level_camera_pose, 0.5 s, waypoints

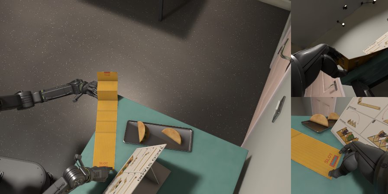R -191 1579 538, 0 91 41, 100 0 0, 43, tips 15 1 105, 14 76 106, 5 37 61, -8 34 54, -18 33 49. L -231 1586 926, 81 0 -58, 0 100 0, 40, tips 13 -13 104, 18 -66 105, 3 -66 105, -10 -66 102, -23 -68 92. Base. Camera 1592, 0 87 50, 100 0 0
R452895384500591541600500500043t500500500i500500500m500500500r500500500l500500500 L442896482581500442500600500040t500500500i500500500m500500500r500500500l500500500 B500500500

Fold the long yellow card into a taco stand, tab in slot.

R452898385499591541600501501039t498503500i498499500m500500501r500499501 L443896473572501431499600501040i499500500r499501500
